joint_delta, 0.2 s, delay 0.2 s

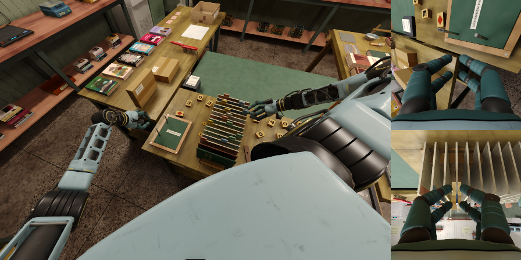R joints 0 101 -64 83 18 43 -44, 342 -525 162, 55 44 -71, -63 78 0, 13, tips 19 -14 131, 19 15 131, -19 15 131, -19 -14 131. L joints 41 10 -43 62 -125 59 160, 596 1 149, 27 -54 -80, -63 53 -57, 11, tips 19 13 131, 19 -14 131, -19 -14 131, -19 14 131. Torso joints 915. Base. Head -30 60. Camera 111 -36 738, 43 -25 -87, -50 -87 0

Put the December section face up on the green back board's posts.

R499445538487444457534501t500500500i500500500m500500500r500499500 L500500500500500500500501t500500500i500500500m500500500r500500500 B500500500
